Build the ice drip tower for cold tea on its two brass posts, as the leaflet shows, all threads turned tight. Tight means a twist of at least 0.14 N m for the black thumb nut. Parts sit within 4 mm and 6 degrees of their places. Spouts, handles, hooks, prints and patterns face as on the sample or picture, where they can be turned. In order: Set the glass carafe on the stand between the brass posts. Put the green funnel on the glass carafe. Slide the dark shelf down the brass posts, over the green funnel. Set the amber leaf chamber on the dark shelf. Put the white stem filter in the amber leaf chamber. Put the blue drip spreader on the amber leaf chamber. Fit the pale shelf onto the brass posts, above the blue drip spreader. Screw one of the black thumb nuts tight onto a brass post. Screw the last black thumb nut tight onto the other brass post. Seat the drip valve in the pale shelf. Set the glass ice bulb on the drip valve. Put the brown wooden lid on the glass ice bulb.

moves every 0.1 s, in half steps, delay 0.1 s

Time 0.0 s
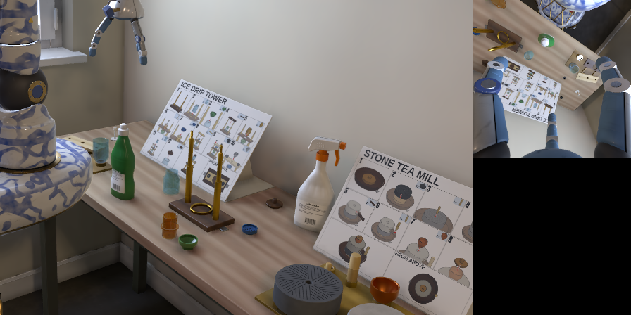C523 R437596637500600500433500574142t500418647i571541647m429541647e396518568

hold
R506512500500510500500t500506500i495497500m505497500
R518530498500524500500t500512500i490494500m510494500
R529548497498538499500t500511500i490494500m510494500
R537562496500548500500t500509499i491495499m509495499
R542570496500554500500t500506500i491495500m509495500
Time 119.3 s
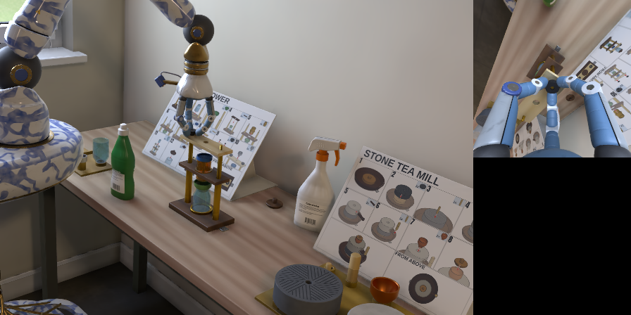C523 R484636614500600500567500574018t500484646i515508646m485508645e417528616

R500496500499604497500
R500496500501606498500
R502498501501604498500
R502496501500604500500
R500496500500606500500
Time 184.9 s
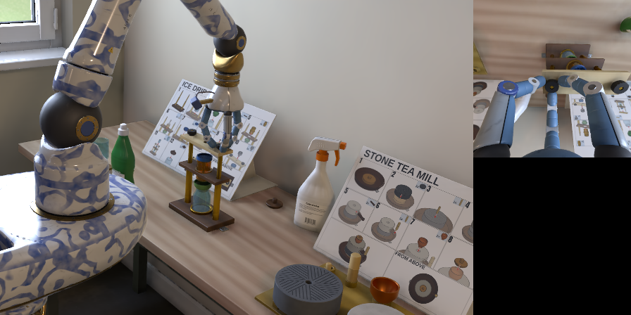C523 R503636593500600500478500597023t500479646i517510646m484510647e459526544

Ri496498500m504497500
Rt500502499i495497498m505497498
Rt500510495i486492492m514492492
Rt500517490i478487485m522487484
Rt500518490i476486484m524486483
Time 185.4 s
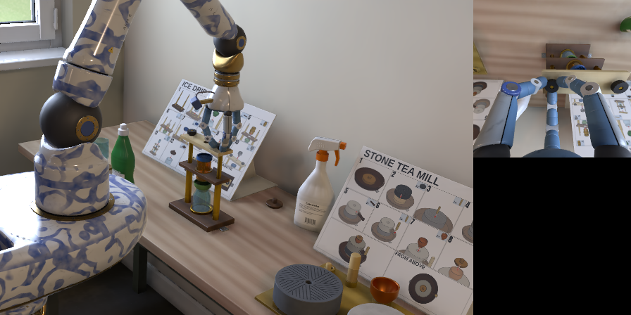C523 R503636593500600500478500597017t500483646i515508646m486508647e459526544

R501500498500512500500i476487484
R500498500500534500500
R500498500500562500500
R500498500500588500500
R500498500501604498500
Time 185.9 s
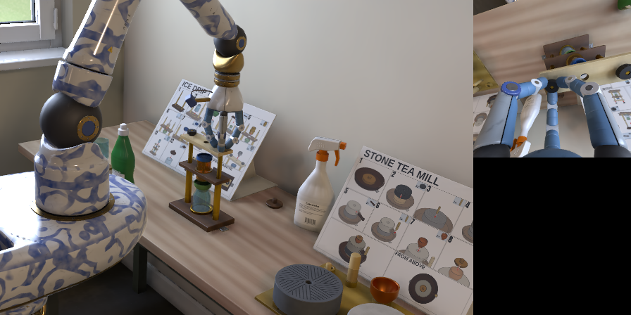C523 R503636593500600500512500599016t500483646i514508646m487508646e458527545

R500498500501608498500
R500498500500610500500
R500498500500610500500
R500498500500610500500
R500498500501610498500
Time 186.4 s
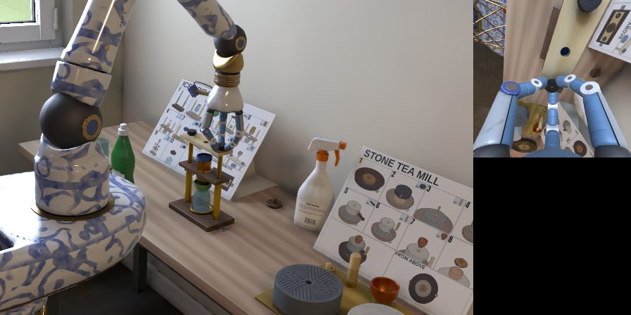C523 R503636593500600500590500543016t500483646i515506646m488509646e455527548

R499498502501610498500i474491484m520483484
R500498500500610500500t500515492i477494487m515482487
R500498500500596500500t500513494i479498490m510480490
R499498502501576498500t500515492i476498488m512479488
R500498500501550498500t500517491i474500487m514476486
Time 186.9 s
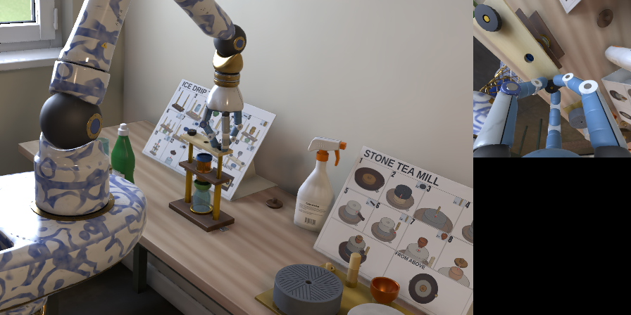C523 R503636593500600500588500452016t500483646i515501645m491513646e452527551

R499498497500522500500i474501487m515473484
Ri474502487m514472484
Ri473503487m513471484
Rt501517491i473504487m513470484
R499498497500502500500
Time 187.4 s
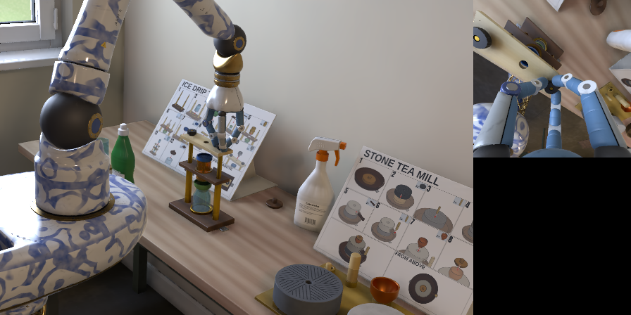C523 R503637593500600500579500439015t500484645i514501645m491514645e451527552

R499498497500506500500t501517490i473506487m512469483
R499498497500514500500
R499498497500528500500t501518490i473507487m513469483
R499496497500536500500
R499496497500532500500t501517491
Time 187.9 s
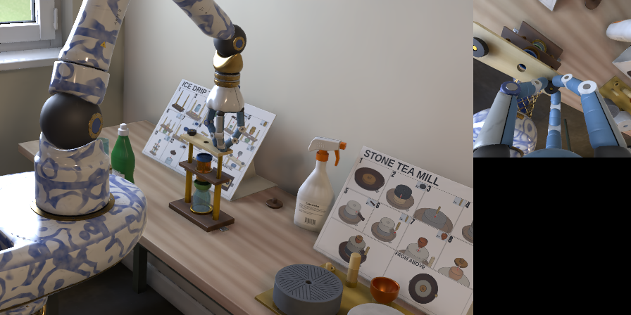C523 R503636593500600500569500428015t500484645i514502645m490513646e450527552

R497498497500534500500
R497498497500546500500
R496498499500542500500
R496498499500522500500t501517491
Rt501517491i473507487
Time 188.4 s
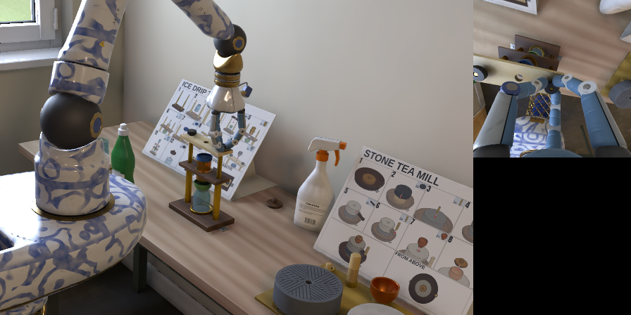C523 R503637593500600500542500409015t500484645i514502645m490514646e449528554

Rt501517491
Rt501517491
R498496499500502500500t501509496i487499494m511485492
Rt500500499i499500500m501500500e494500506
Rt500499500i501501500m499500500
Rt500498500i501502500m497500500
